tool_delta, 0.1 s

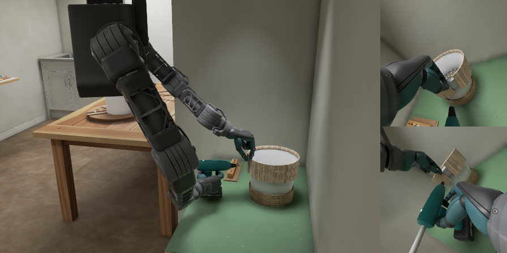R 69 620 1288, 3 8 100, 100 4 -3, 34, tips 14 16 124, 14 84 125, 6 45 62, -10 43 56. L 217 552 1285, 25 97 1, -96 25 -15, 0, tips 16 -39 125, 16 -54 125, 7 -45 62, -10 -43 56. Camera 735, 0 31 95, 100 2 0

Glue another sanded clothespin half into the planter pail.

R501501501500500500485t503512499i502488499m500500500r499501500 L497498503518500499500t500486495i502512495m500500500r500500500
